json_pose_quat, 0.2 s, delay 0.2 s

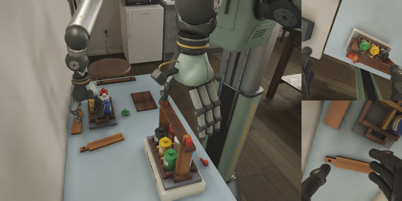R 588 -151 124, -2 2 -100, -97 -25 1, 67, tips 0 -46 145, 23 37 147, 0 38 146, -23 37 146. L 455 265 364, 0 0 -100, 9 -100 0, 126, tips 0 76 145, 23 -74 147, 0 -74 147, -23 -74 147. Base. Camera 717 552 657, -42 -71 -57, -86 51 0
{"right": {"position": [0.588, -0.151, 0.124], "rotation": [0.002, -0.790, 0.613, 0.013], "gripper": 0.067, "thumb": [0.000, -0.046, 0.145], "index": [0.023, 0.037, 0.147], "middle": [0.000, 0.038, 0.146], "ring": [-0.023, 0.037, 0.146]}, "left": {"position": [0.455, 0.265, 0.364], "rotation": [0.002, -0.999, -0.043, -0.002], "gripper": 0.126, "thumb": [0.000, 0.076, 0.145], "index": [0.023, -0.074, 0.147], "middle": [0.000, -0.074, 0.147], "ring": [-0.023, -0.074, 0.147]}, "base": [0.000, 0.000, 0.000]}

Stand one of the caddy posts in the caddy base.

{"right": {"position": [0.578, -0.111, 0.111], "rotation": [-0.001, -0.959, 0.284, 0.005], "gripper": 0.051, "thumb": [0.000, -0.037, 0.145], "index": [0.023, 0.033, 0.146], "middle": [0.000, 0.033, 0.146], "ring": [-0.023, 0.032, 0.146]}}
